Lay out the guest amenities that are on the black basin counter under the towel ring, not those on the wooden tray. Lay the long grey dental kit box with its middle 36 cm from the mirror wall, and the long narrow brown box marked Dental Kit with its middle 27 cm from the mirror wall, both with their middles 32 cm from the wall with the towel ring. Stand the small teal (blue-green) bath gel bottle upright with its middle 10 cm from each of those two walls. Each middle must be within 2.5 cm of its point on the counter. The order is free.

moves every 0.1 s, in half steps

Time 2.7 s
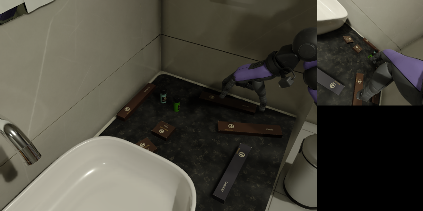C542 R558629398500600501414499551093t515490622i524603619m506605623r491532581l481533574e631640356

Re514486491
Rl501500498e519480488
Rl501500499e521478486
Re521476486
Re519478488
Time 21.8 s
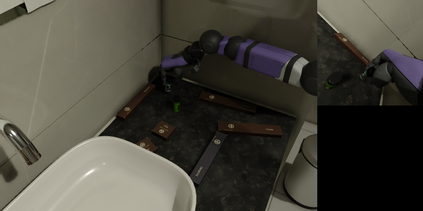C542 R508656456490599507409488539014t516529622i524559622m506557623r492528564l483531556e604608393

R512506531503522496500
R508514528503520496500
R508524520503514496500
R506526511
R501520504
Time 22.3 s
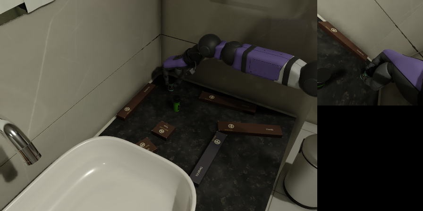C542 R510661461493599509414489550014t516529622i524559622m506557623r492528564l483531556e602608392

R500510500500502500500t500512496
hold
R500500500500500500500
hold
R500500500
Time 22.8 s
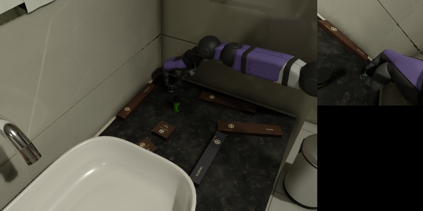C542 R510662461493599509414489551014t515529622i523558622m506557623r492528564l483531556e602607392

Rt500509497i500497499m500495497
Rt500503499i500499500m500498499r500500499
R500498500t500499500i500501500m500501500r500501500
Rt500498500i500502500m500502500r499500500
R500496500t500497500i500504501m500503500r500500499
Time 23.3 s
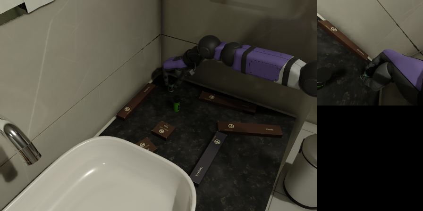C542 R510661461493599509414489551018t515527622i524560622m507559623r492529565l483531556e602607392

R500482500t500496500i500505501m500504500r500500499
R498464498t500490500i500513501m500515500r500500503l500500502
R492446480t500487500i500518500m500518500r499501509l500500505
R483442454500500502500t500492500i500516500m500515500l500500508
R472458427497498504500r500502508l500500509
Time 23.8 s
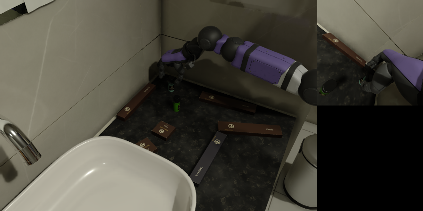C542 R507650454492599509415488551049t515515622i524580624m507578623r491529573l483531563e602612389

R468480410497498504500i500502499r500502505l499501509
R465500403r500501503l500500505
R465516401499498504500r500501502l500501502
R469534414l500501502
R476546428500500502500
